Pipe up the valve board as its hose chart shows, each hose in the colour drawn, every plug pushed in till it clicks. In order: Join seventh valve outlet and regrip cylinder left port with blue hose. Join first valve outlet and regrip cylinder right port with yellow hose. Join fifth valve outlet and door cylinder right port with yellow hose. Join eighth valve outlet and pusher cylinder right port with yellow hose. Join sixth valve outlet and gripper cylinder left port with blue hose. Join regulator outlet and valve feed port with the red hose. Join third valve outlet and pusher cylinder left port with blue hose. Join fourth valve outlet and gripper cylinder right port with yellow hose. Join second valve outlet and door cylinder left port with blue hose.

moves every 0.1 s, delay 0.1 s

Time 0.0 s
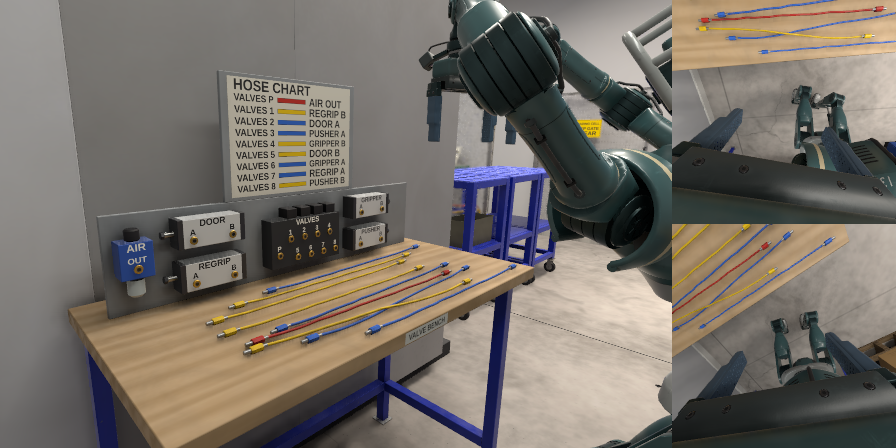C512 R612505492499600500591501542110e677483510 L558502438500600500590500543110e548481371

hold
R500498500 L500498500
R500492500e500492500 L500492500e500492500
R500485500e500484500 L500485500e500484500
R500479500e500479500 L500479500e500479500
R500475500e499477498 L500475500e501477501
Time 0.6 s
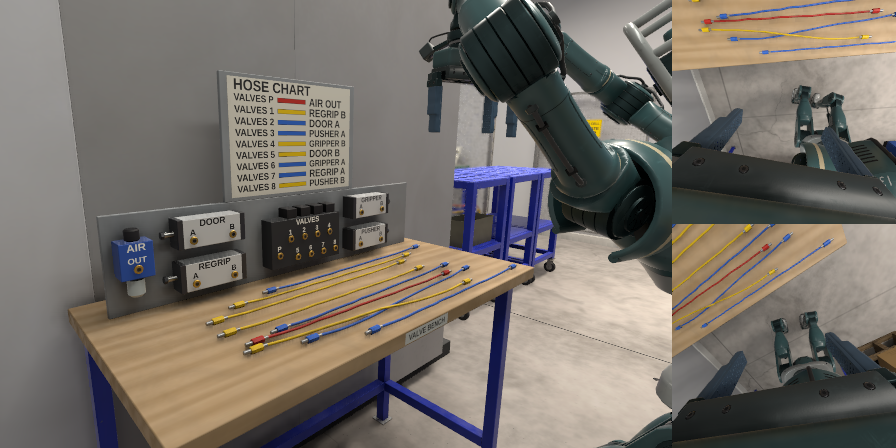C512 R612498492499600500591501542110e677477510 L557495438500600500590500543110e549475372

R500475500e499478498 L500476500e501478501
R500479500e500480500 L500479500e500480500
R500480500e500480500 L500480500e500479500
R500479500e500479500 L500479500e500479500
R500479500e500479500 L500479500e500479500
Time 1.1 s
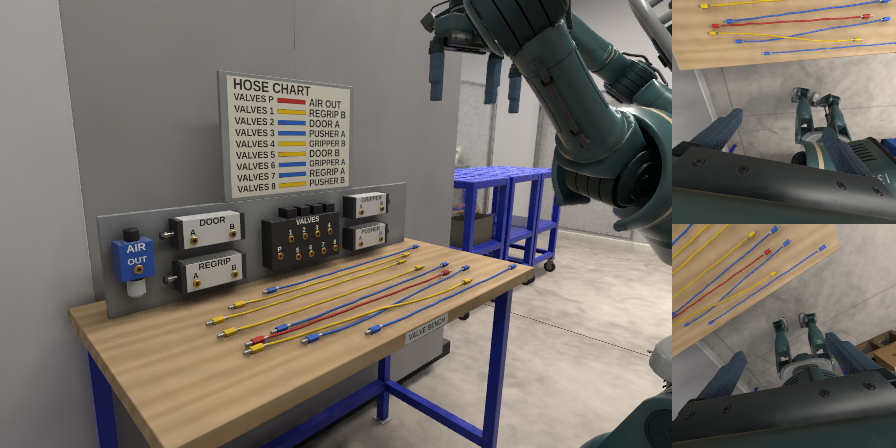C512 R612485492499600500591501542110e676465510 L558482438500600500590500543110e549463372

R500480500e500480500 L500480500e500480500
R500482500e500481500 L500482500e500481500
R500484500e501482501 L500484500e499482499
R500488500e501485503 L500488500e497485499
Re501493503
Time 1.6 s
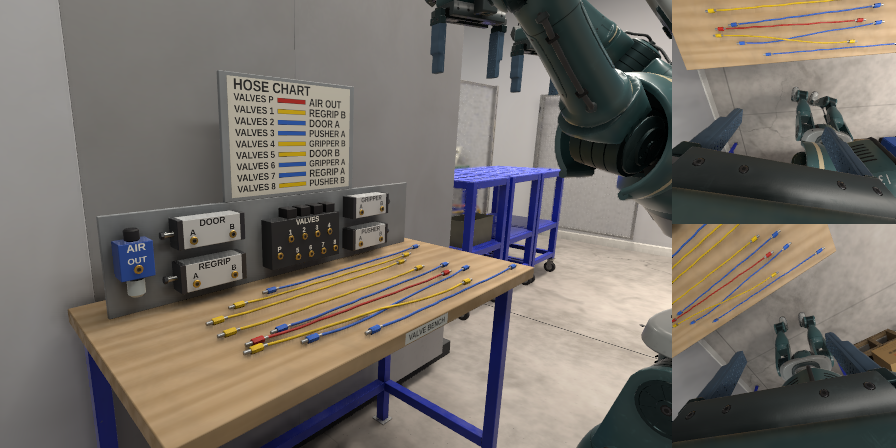C512 R612476492499600500591501542110e677456510 L558473438500600500590500543110e549454372

hold
hold
hold
hold
hold
B503503502
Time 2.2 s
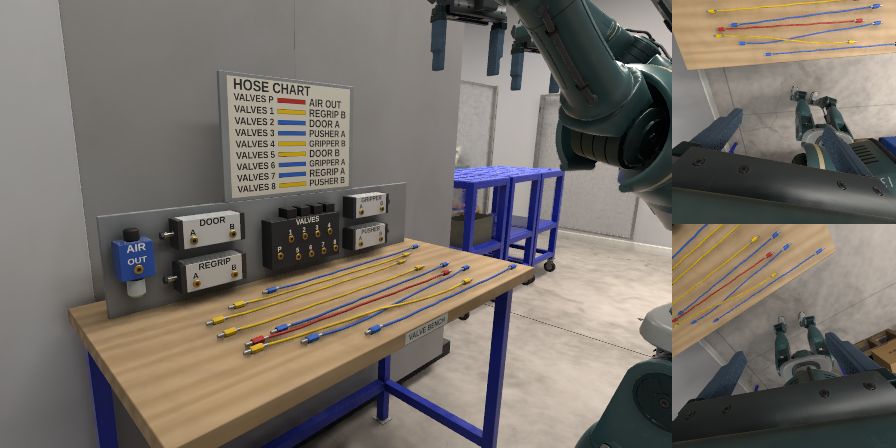C512 R612476492499600500591501542110e677454511 L558473438500600500590500543110e548453371

B507508506
B512513511
B516518515
B520523518
B524527520
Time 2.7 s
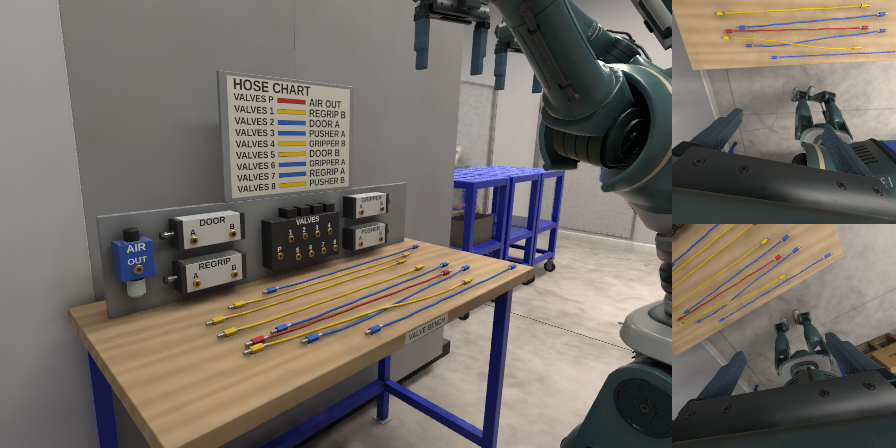C512 R599476492499600500589501546110e662454514 L547473436500600500588500547110e540452369

B527530523
B529533526
B530535527
B532536528
B532536529
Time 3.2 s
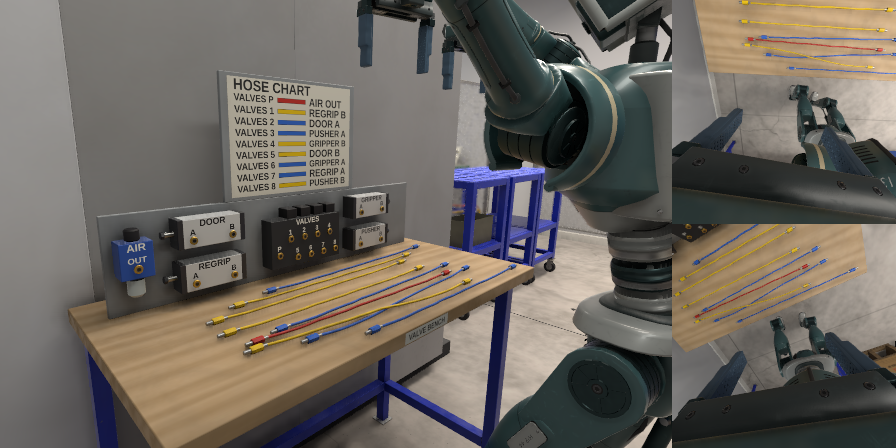C512 R567476492499600500584501555110e628454520 L521473431500600500583500556110e521453364

B531536528
B530535527
B529533526
B527531525
B524528522
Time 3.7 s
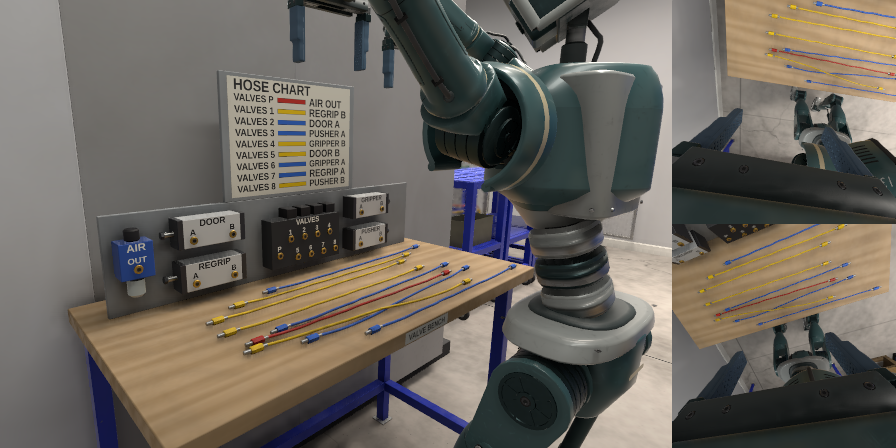C512 R535476488500600500578501563110e593454523 L496473422500600500577500564110e503453356

B520523518
B517519515
B513514511
B509509507
B504504503
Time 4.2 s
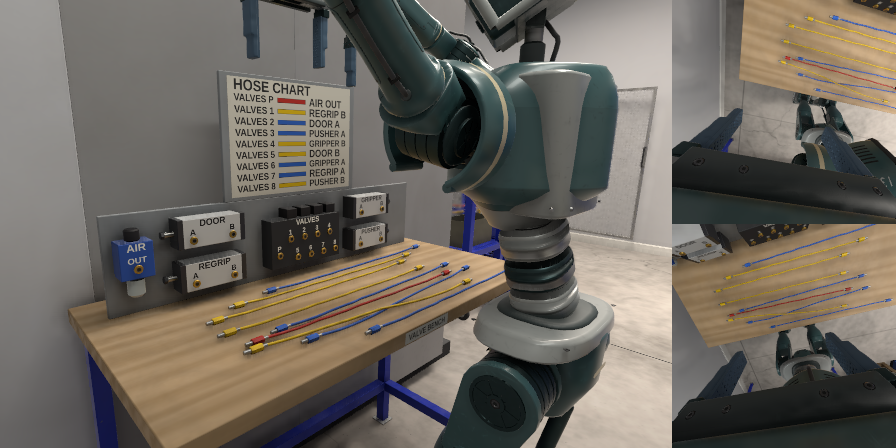C512 R519476485500600500574500567110e576454522 L483473417500600500573499568110e494453351

hold
hold
hold
hold
hold
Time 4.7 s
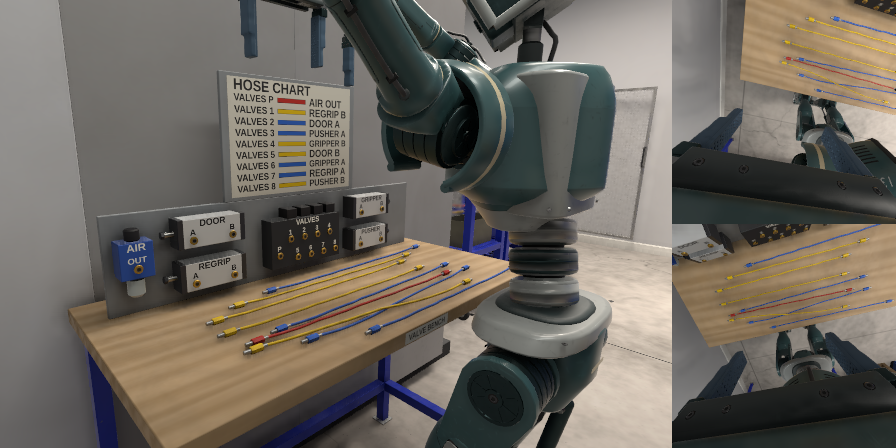C512 R519476485499600499574501567110e575454523 L483473417500600500573500568110e494452351

R499500500
R497501501501500502500
R493502502501501504500
R489503504502501506500
R485503506503501508500
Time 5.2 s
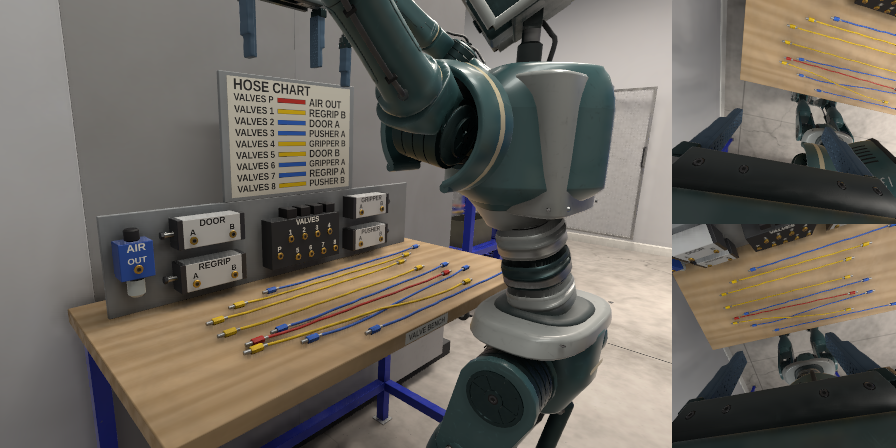C512 R516477486494600501575504567110e575454523 L483473417500600500573500568110e494452351

R481503507504501511500e505497502
R477503509505501513500e506496502
R473502512506500515500e505498503
R470500513508499517500e505498503
R468497515509498519500e506497503
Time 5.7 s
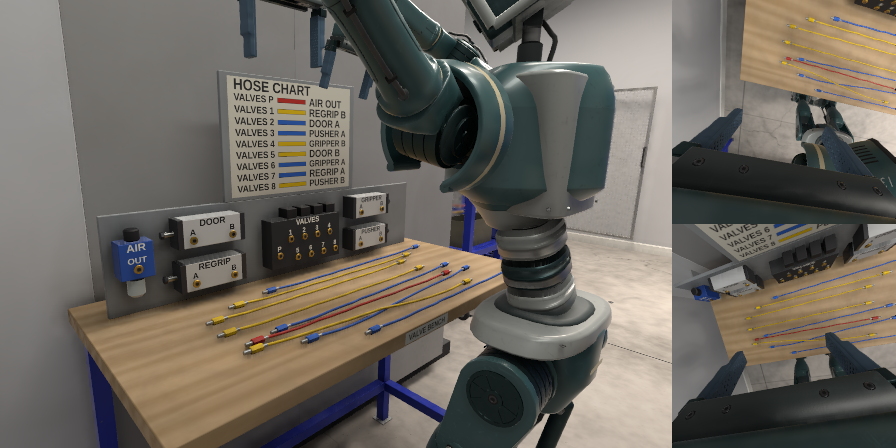C512 R503478492469594512572516567110e578453524 L483473417500600500573500568110e494452351

R466494517511496521500e508498504
R465490517512495522500e508498504
R464486516514492523500e508498505
R466482514517490523500e509497505
R468479510519487523500e509497505
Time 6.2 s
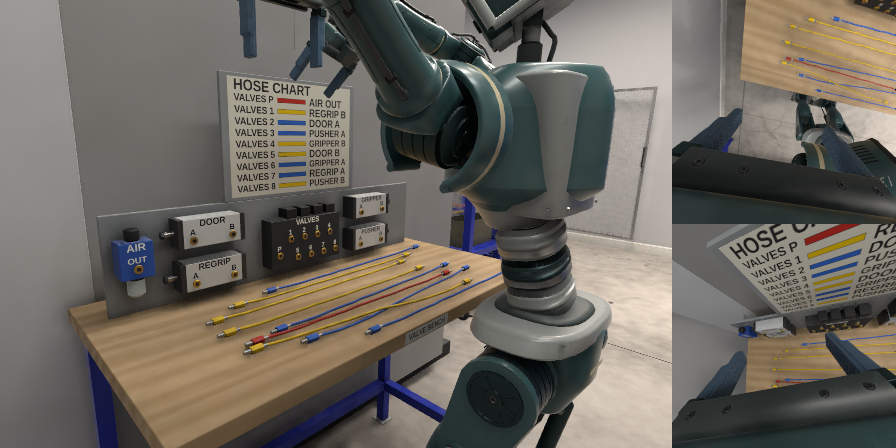C512 R485473500435572525557524579110e581452526 L483473417500600500573500568110e494452351

R471476505521484523500e510498505
R476475498522481521500e511498506
R480477490525478520500e511498506
R486478482529476519500e511498506
R493480474534473517500e511499506
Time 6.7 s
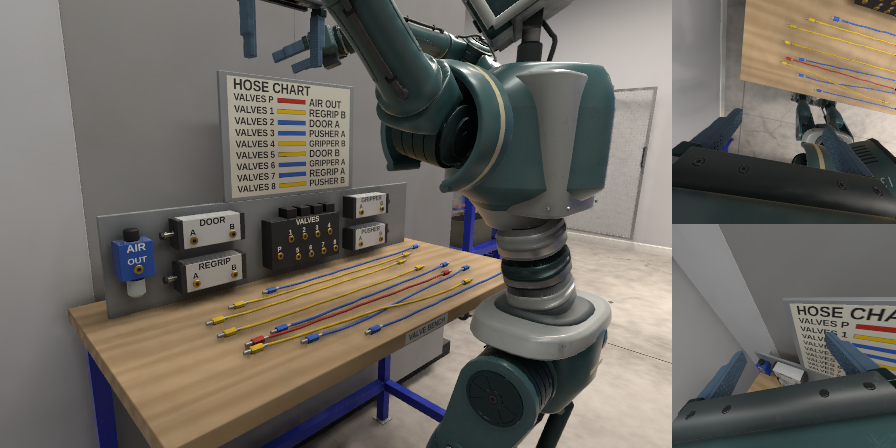C512 R471459497404524513513495599110e587451529 L483473417500600500573500568110e494452351

R500485468538471515500e512500507
R508494461541469514500e512501507
R516505458543468513500e512501507
R524518457544468512500e512501507
R532532458544467510500
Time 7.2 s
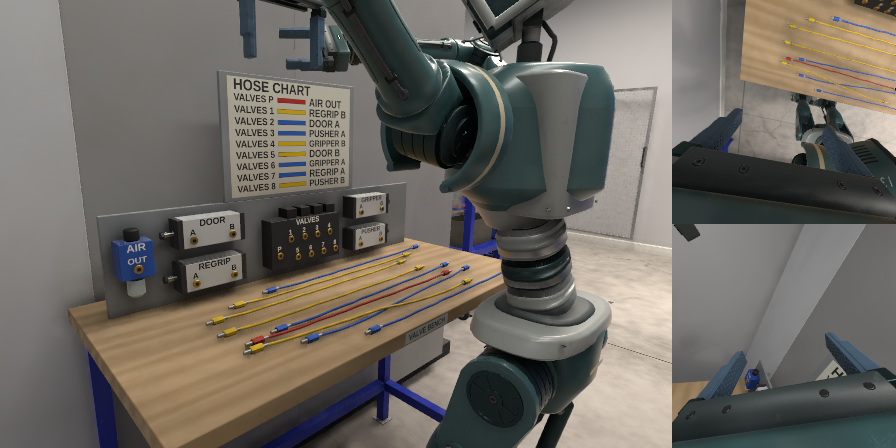C512 R478460475407506464472424559110e594451532 L483473417500600500573500568110e494452351

R538543464543467507500
R544553472543466506500
R549561482542466504500e512502506
R554566494541466502500e511503506
R555567506539466500500e511502505
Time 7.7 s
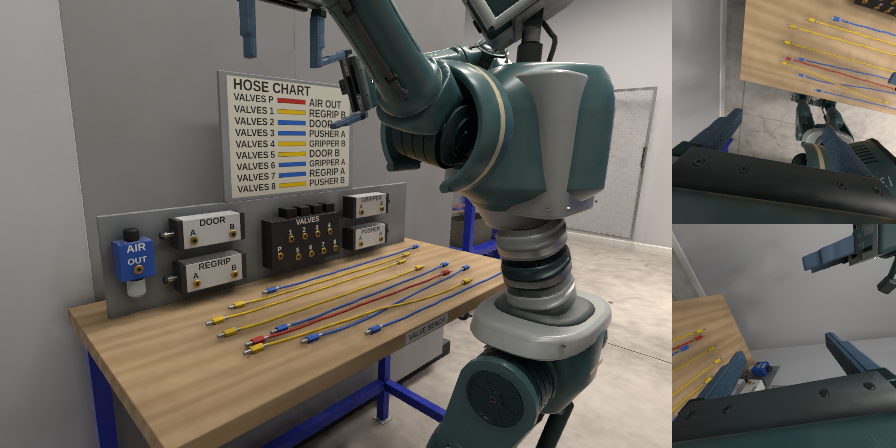C512 R504490463442543431474410466110e601451536 L483473417500600500573500568110e494453351

R558567516537466497500e510501504
R558563526535467495500e510501504
R557556535533468494500e510501503
R555548542531470492500e510501503
R552541547529472490500e509501503
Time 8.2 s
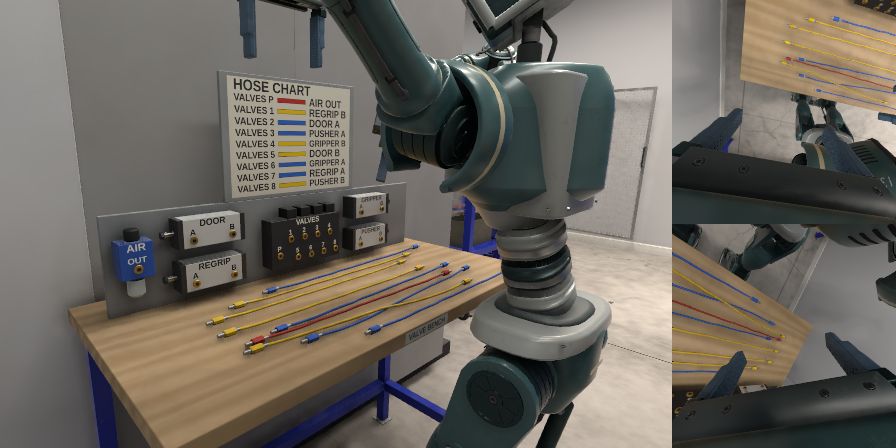C512 R536523479487587452511453413110e607453538 L483473417500600500573500568110e494453351

R549533550527474489500e508501502
R545525550525476489500e507501502
R540517548523478488500e506500502
R535511546521480488500e505500501
R530506542518483488500e505501501
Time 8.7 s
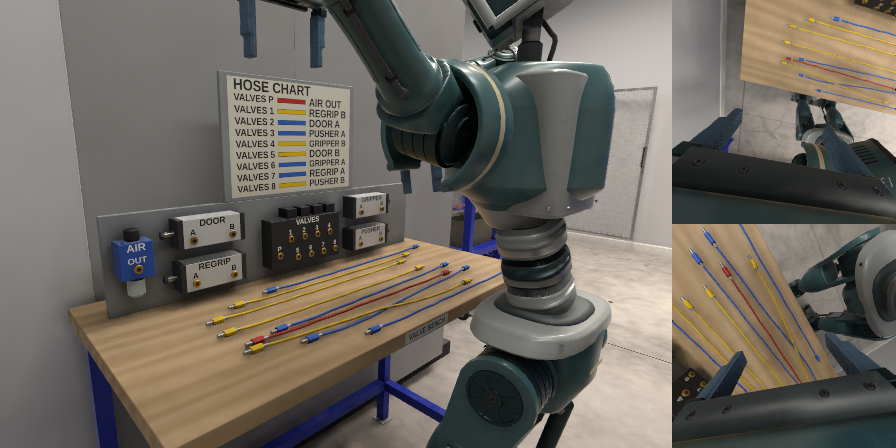C512 R560535506519598496546488412110e612453540 L483473417500600500573500568110e494452351

R527502538516486489500e505501501
R523499533514488490500e504500501
R518497528512490491500e503500500
R515496523511492492500e502500500
R511496517508494494500e502500500
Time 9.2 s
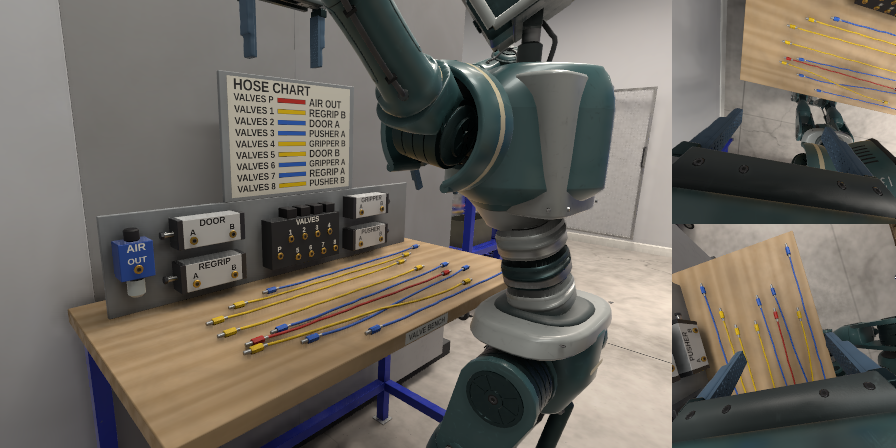C512 R572535524534590527564499423110e615454540 L483473417500600500573500568110e494453351

R508497513506496496500e501500501
R505498508504497497500e500500501
R502499503
hold
R500500500
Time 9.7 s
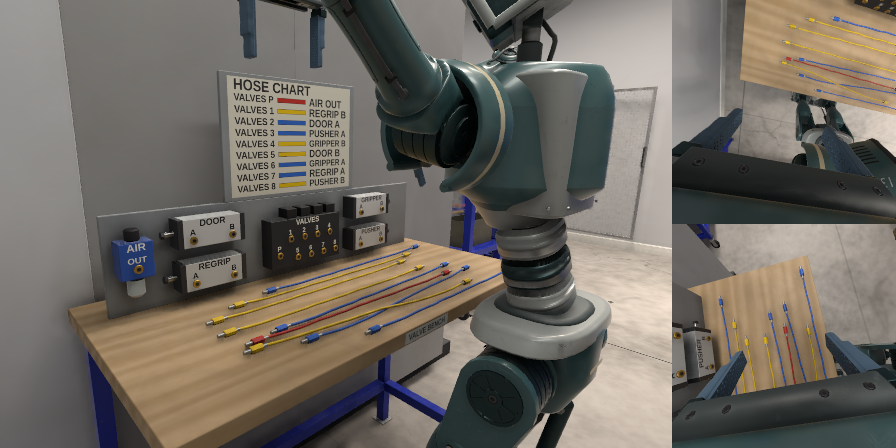C512 R574534528536587534568500427110e615454541 L483473417500600500573500568110e494452351

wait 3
L500501500500499499500
L499504499501497497500
L499507498502495495500
L499510497502493493500
L499513497502491490500
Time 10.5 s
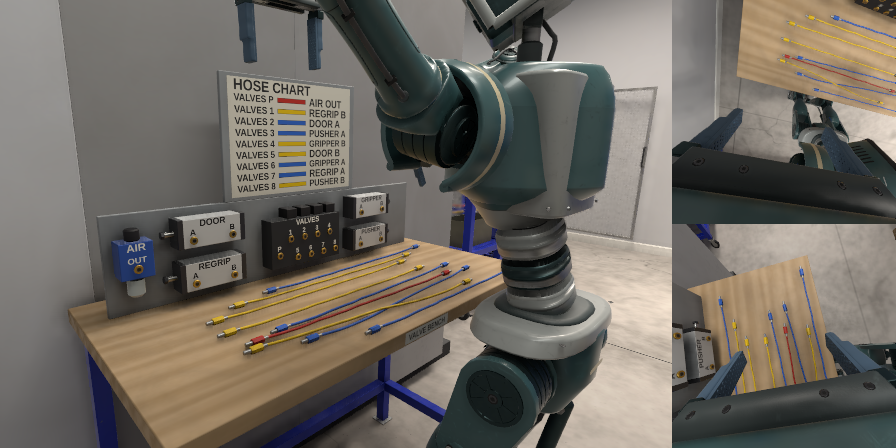C512 R574534528536587534568500427110e615454541 L483475417506600502569494572110e492456350

L499516498502489488500e494516493
L500519499502487486500e493519493
L502520499502486483500e490524493
L504522501501485481500e488527494
L505524503499485479500e487530495
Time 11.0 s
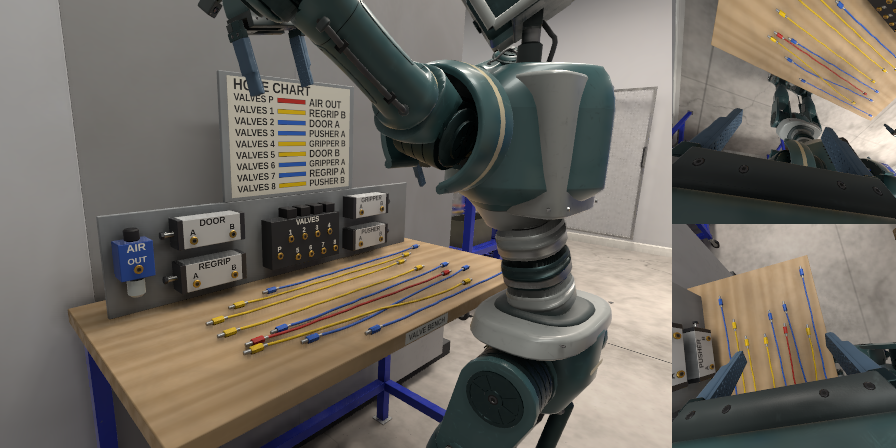C512 R574533528536587534568500427110e616454541 L483485416532594511545475586110e487468346

L508525505498486476500e486533498
L511524508496486474500e486535500
L514524510493487472500e485538503
L517522513490489472500e484539507
L519522516488491471500e483541511
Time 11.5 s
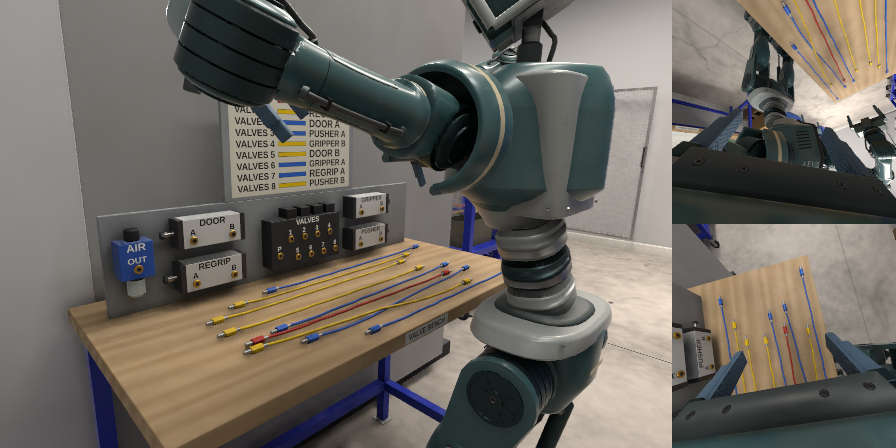C512 R574534528536587534568500427110e616454541 L489499420569570517506471595110e479488347

L517525518486493474500e484542515
L511531521486495483500e484540521
R500500500 L506540527487496493500e485535525
L501550532488497503500e485531529
L499557535490499510500e485526534
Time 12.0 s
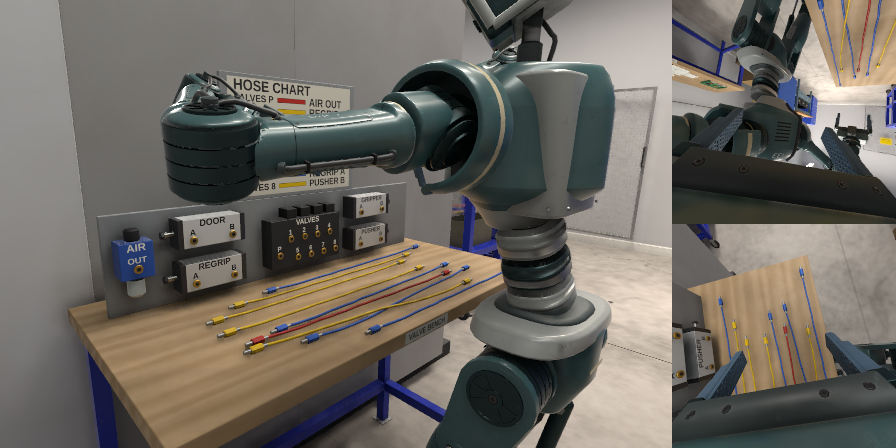C512 R574533528536587534568500427110e616454541 L495517433587548511489497599110e470510359

L499558536491500514500e486522537
L501557537491501517500e487518540
L502553537492502520500e488512543
L501550537494504523500e490509544
L500547535496505525500e492504545
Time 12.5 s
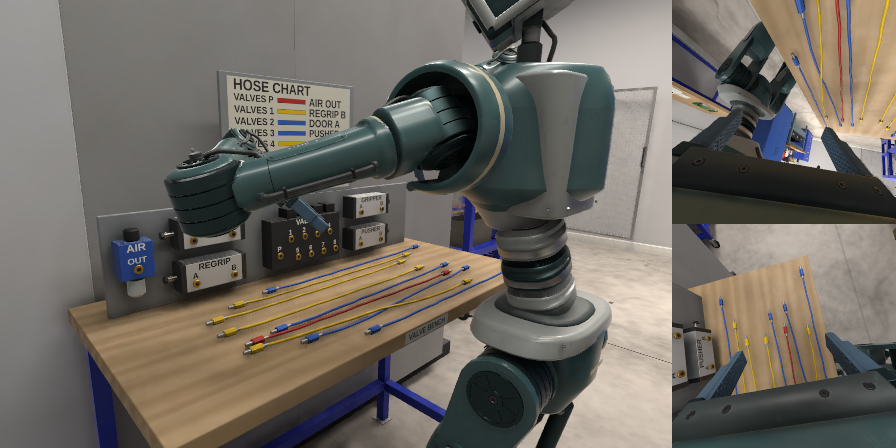C512 R574533528536587534568500427110e616454540 L496545451572570499490511599110e464518378

L498543534497506526500e493498544
L494537533499507527500e495493545
L491532533501508528500e497490544
L488525531503508528500e499486540
L486519530504508528500e502486539
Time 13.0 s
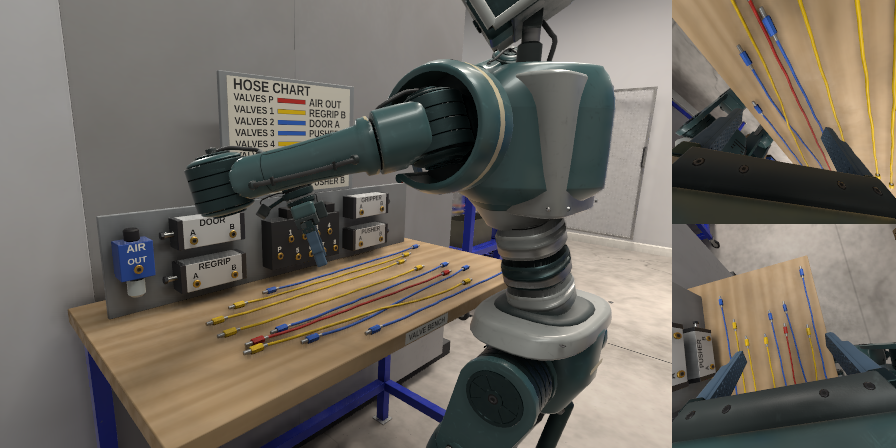C512 R574534528536587534568500427110e615454541 L494568470529595488497513599110e461517404

L485514530505509527500e504484538
L484508529506510525500e505483533
L483503528506510524500e506483530
L484500527506509522500e507482528
L485497526507509521500e507482524
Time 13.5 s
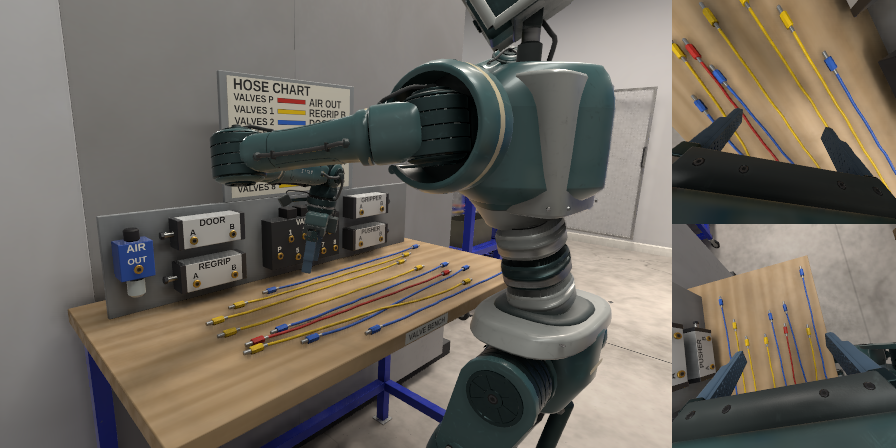C512 R574533528536587534568500426110e615454541 L485575488474597498511505599110e464506427

L487494523506509518500e507484520
L489493520505508515500e507487517
L490492517505507513500e506489513
L493493514504506511500e506490512
L495495510503505508500e505492510
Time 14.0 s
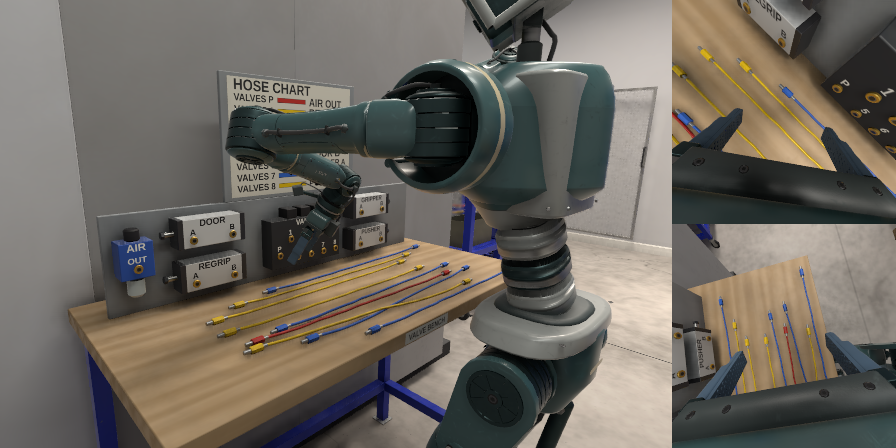C512 R574533528536587534568500426110e615454541 L479572499448585513524500597110e467500434

L496496507502503505500
L499498503501501503500
hold
L500500500
hold
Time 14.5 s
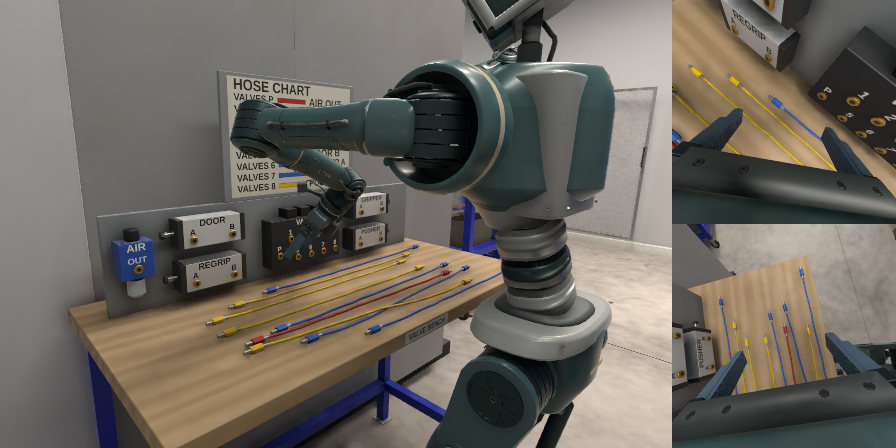C512 R574533528536587534568500427110e616454541 L477570502441579518529500596110e469497437

hold
R500505508500499500460 L499501501500500500460
R500510518500498500460 L498503502500500500460
R501517531500497500460 L497505503500501500460
R501522541500495500460e513523513 L497505503500501500460
R501525546501494499460e515530516 L496506503500500500460
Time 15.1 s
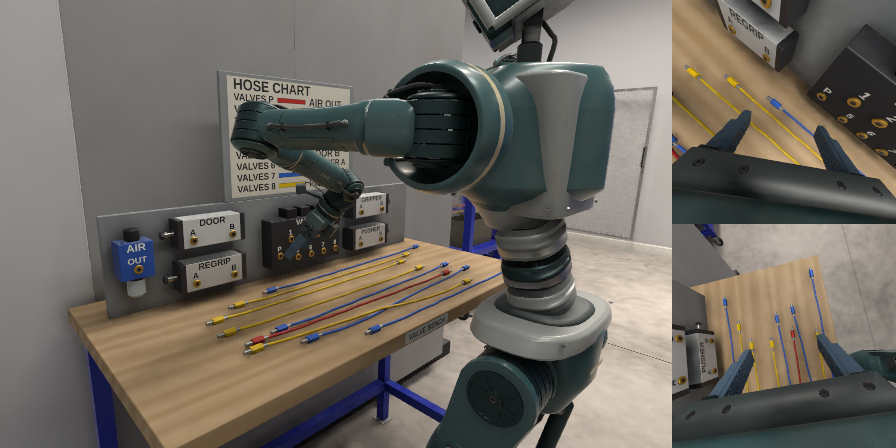C512 R574541540535587535571500430079e620461545 L476572504441579518529500596078e469498437

R501525547501494499460e516535516 L496506504500500499460
R501525547500494500460e516535513 L496506504500500499460
R501526547501494500500e514531510 L496506504500500500460
R501526547501494500500e509527507 L496506504500500500460
R501526547501494500500e508527506 L496505504500500500460
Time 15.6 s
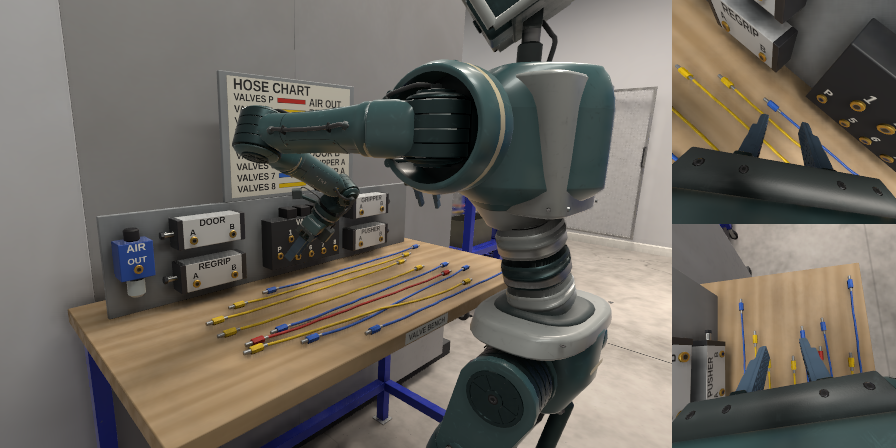C512 R575555566532587539578499438034e627479551 L474575506442579518529500596033e469500438

R500525547501494500500e505521504 L496505504500500500466
R500525547500494500500e501523504 L496505504
R500525547500494500500 L496506504
R501526548501494501500 L496507504
R500525548501494501500 L496508504
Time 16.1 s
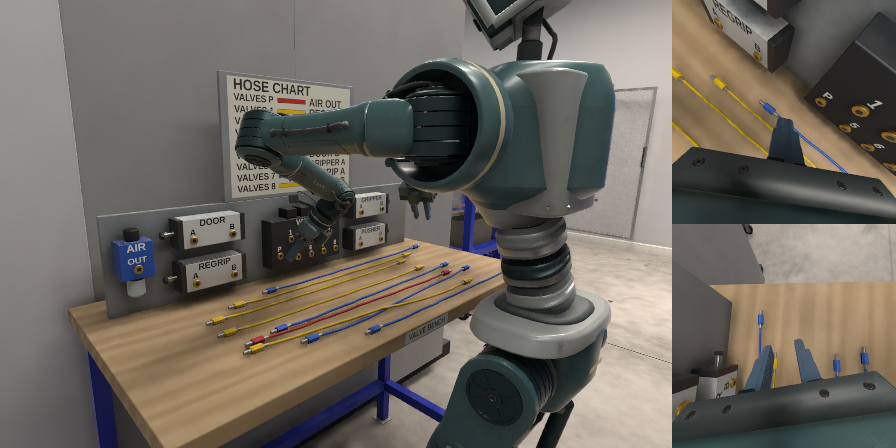C512 R575568589528587541584498445030e627488553 L472578508442579518529500596000e470501439

R499525547501494500500 L495508504
R499527544501495500500 L494511505
R499528540501495501500 L493515507
R499526525 L492518509
R499522510 L492519509
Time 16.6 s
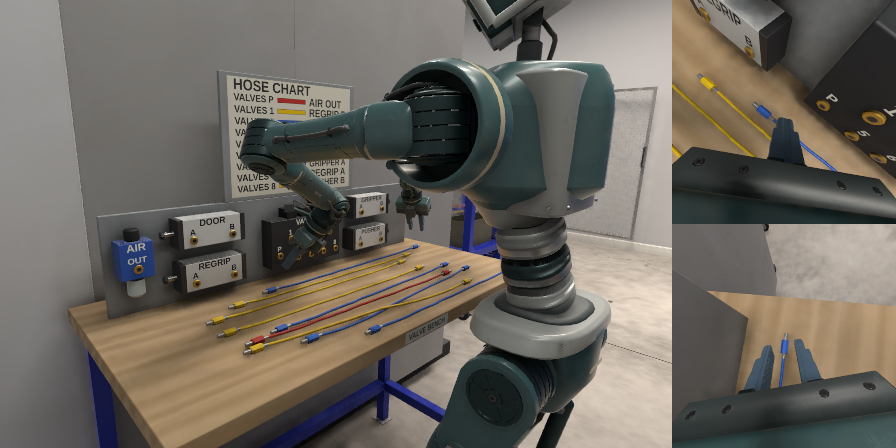C512 R576585613524587544588499453030e618500554 L468585512442579518529500596000e472507442

R498515502 L494514507
R499507500500499500500 L497507504
R499503500 L499503501
hold
hold
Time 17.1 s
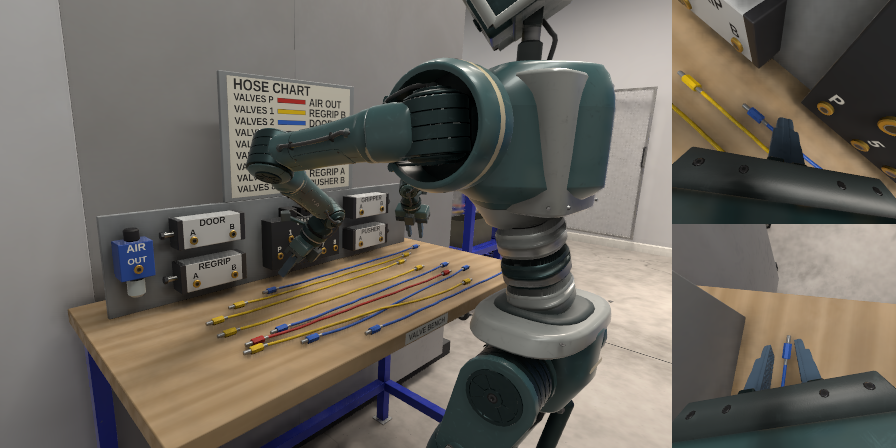C512 R576589614524587544589499454030e616503554 L466590514442579518529500596000e474509443

hold
hold
L499503501499500497500
L498508502498500494500
L497513502498500492500
L498517501498500491500
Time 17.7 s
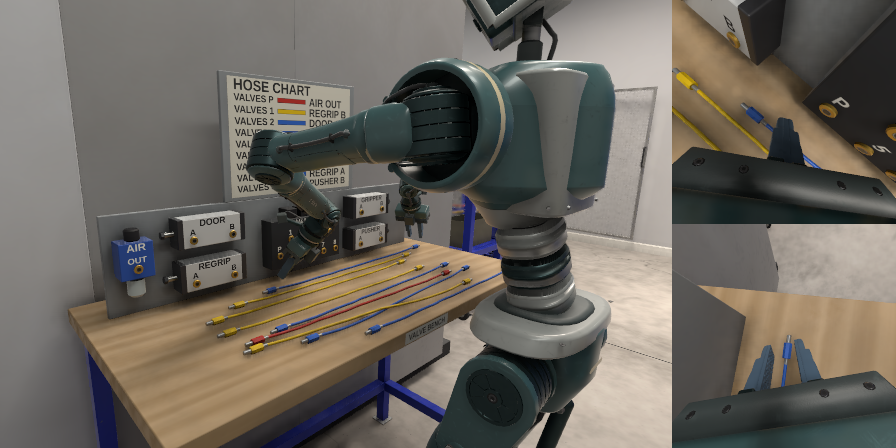C512 R576589614524587544589499454030e616503554 L465593514448584516529500596000e474511443

L502515497498500494500
L508509492
L514504485
L517501481
L515492483
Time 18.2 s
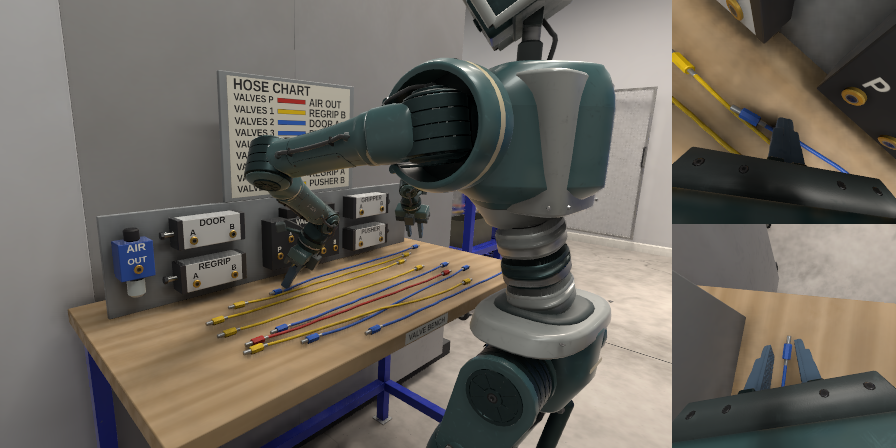C512 R576589614524587544589499454030e616503554 L470597509453587515529500596000e472512440

L511484487500498500521
L504484492500491500500
L499491494500484500500
L498496495500482500500
L498498495500482500500
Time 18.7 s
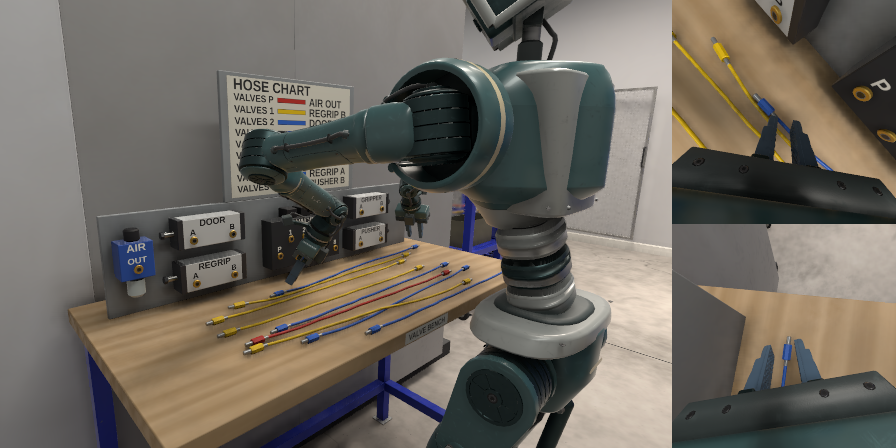C512 R576589614524587544589499454030e616503554 L473591504451587506510499600021e471510440

L498498494500482500500
L498498494500482500500
L498499495499481500500
L499499495499481500500
L499498494500482501500
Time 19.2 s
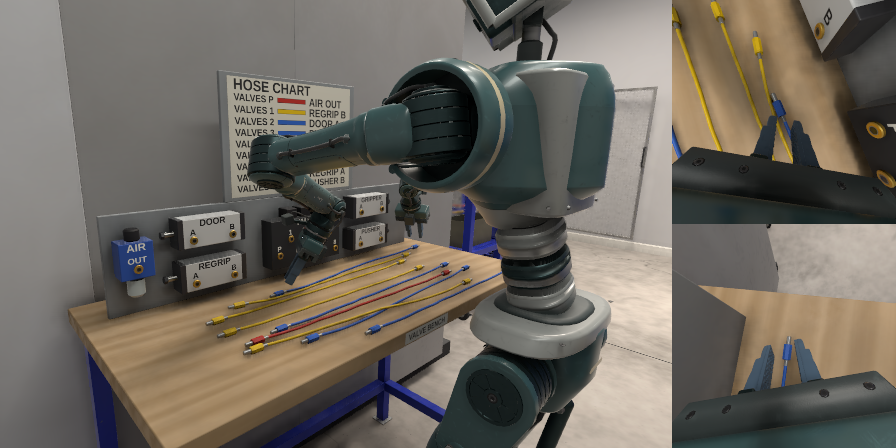C512 R576589614524587544589499454030e616503554 L472590501452587487474500597021e474512443

L499498494500482501500
L499498495500482500500
L499499495500482500500
L499499495500482500500
L500498495500481500500
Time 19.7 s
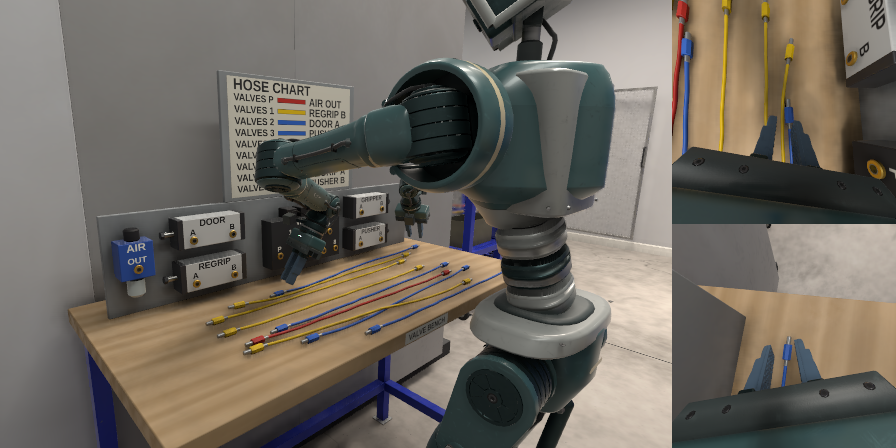C512 R576589614524587544589499454030e616503554 L471589498458587473445499584021e476514445

L500498495500481500500
L500499495500482500500
L500499495500483500500
L500498495500483500500
L500498496500486500500
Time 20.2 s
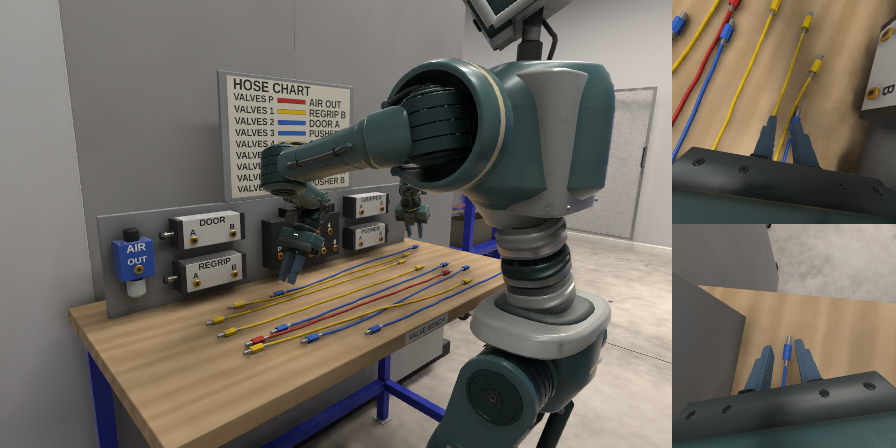C512 R576589614524587544589499454030e616503554 L471588495471587459418499557021e478516447

L500500498500490500500
L500500499500494500500
L500500499500497500500
hold
L500500500500499500500
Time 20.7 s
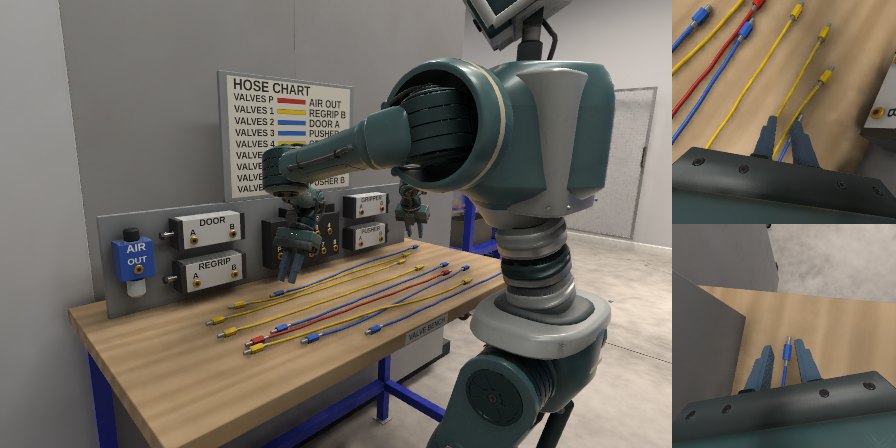C512 R576589614524587544589499454030e616503554 L471588494476587456412499547021e479517447

hold
hold
hold
R499501499 L499502501500503500500
R499503498 L497503503500506500500
R498506497 L494506506500510500500
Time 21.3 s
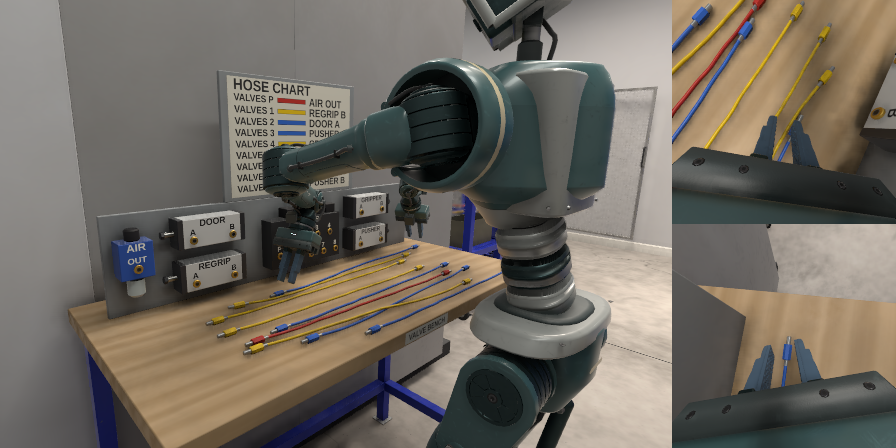C512 R575590613524587544589499454030e616503554 L471588495475587457413500550021e479517448

R497508495500499500500 L492508509500513500500
R497509495 L492509510500514500500
R497509495501499500500 L493509510500513500500
R498511497 L495511507500509500500
R499512498 L497512503501504500500
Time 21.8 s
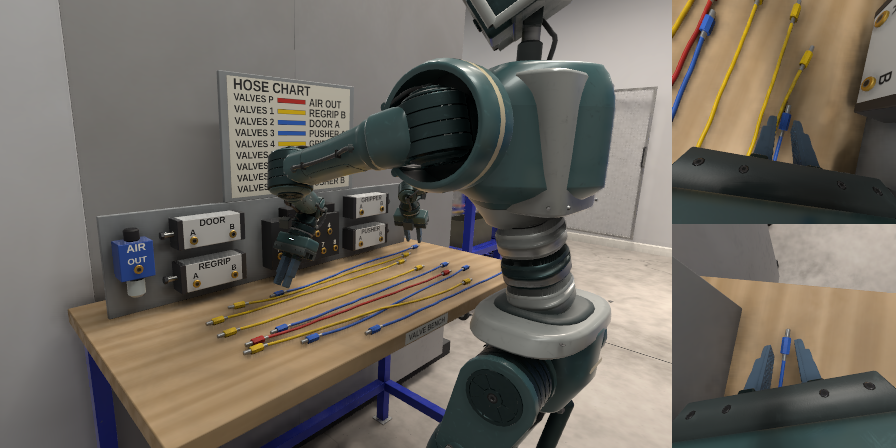C512 R574594611523586545590499455030e614506553 L467593499466587464427500568021e482518450

R499508500 L496508504501502500500
L494503506
R500501500 L493502506
R500502500 L493503506
R500505500 L496507504
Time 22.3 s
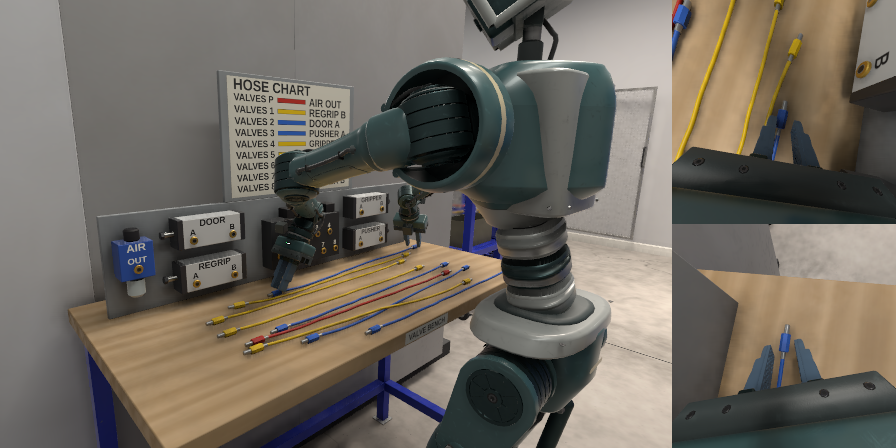C512 R574597611523586545589499455030e613507553 L465595502465587465429500570021e484519452

R500508500 L498510501
R499507501 L498510501
hold
hold
hold
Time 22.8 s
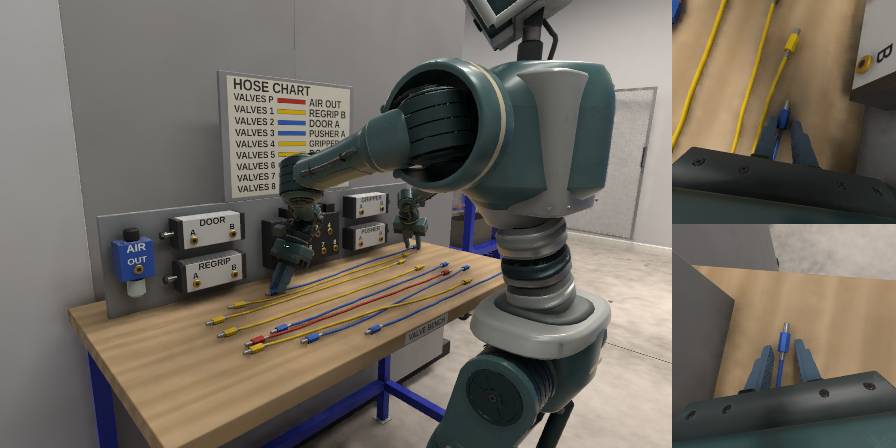C512 R574600611523586545589499455030e612509553 L464598502465587465429500570020e486521453

R500502500
R500503500 L500503500
hold
hold
R500503500499500500470 L500503500500500500479
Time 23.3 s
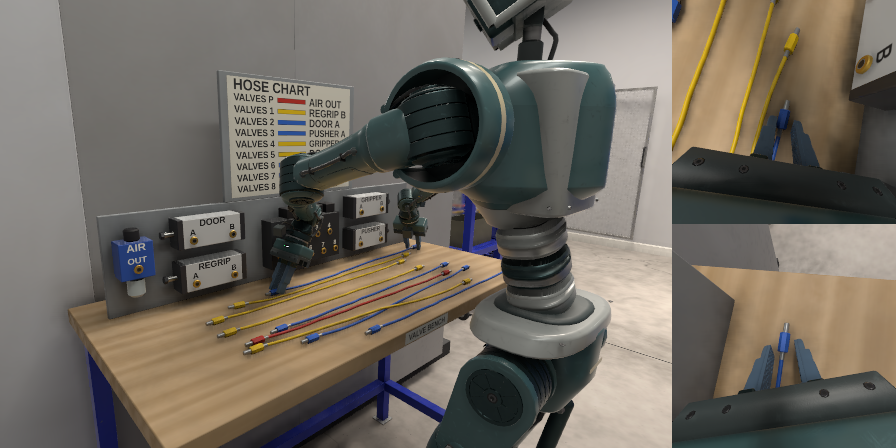C512 R574600611523586545589499455030e612509553 L464598503465587465429499570021e486521453

hold
L499503501
hold
hold
hold
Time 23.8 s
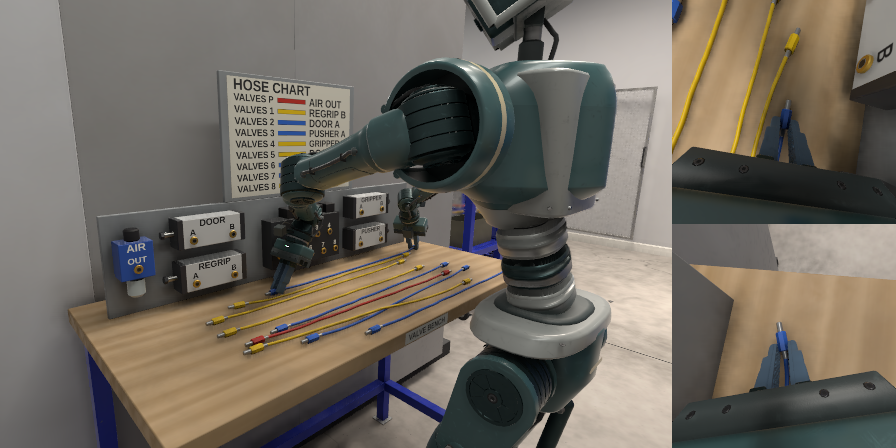C512 R574600610523586545589499455013e612509553 L464598503465587465429500570012e486521453

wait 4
R500494501 L498494500
R499483501500499500500 L498483500
R498466498500498500500 L496466497500502500500
R496455492500496500500 L494456493500506500500
R490453486500492500500 L490454489500511500500
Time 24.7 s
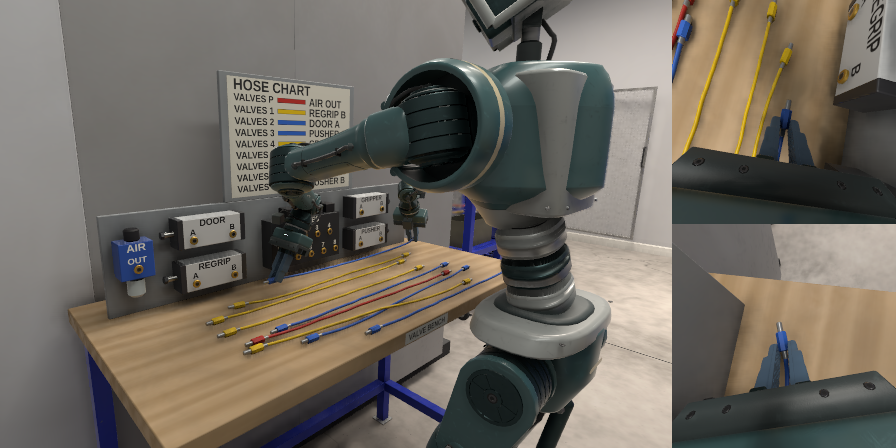C512 R572587609521587545591500459013e618501554 L463585502463587468432499574012e478513448

R484456480500488499500e514471499 L488458487499515500500
R480459477500487499500 L487461486499517500500
R479463475500487499500 L487465485499518500500
R479468475499487500500 L486470485500518500500
R479473475499486500500 L487475486500518500500
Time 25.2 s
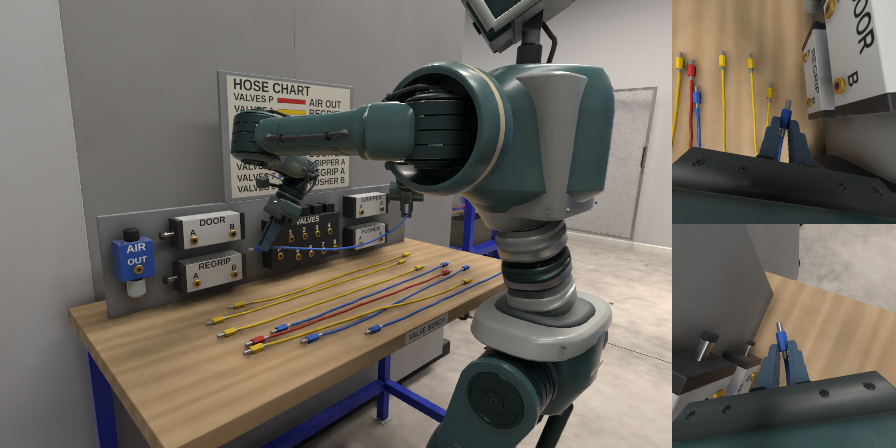C512 R562565597510587549598499482013e624488553 L456564494454587481460499591012e466499433

R479478474500486500500 L487479486499518500500
R478482474500486500500 L487484486499518500500
R478487474500486500500 L487488485500518500500
R478491474500487500500 L487492485500518499500
R478496474500487500500 L487496486500518499500
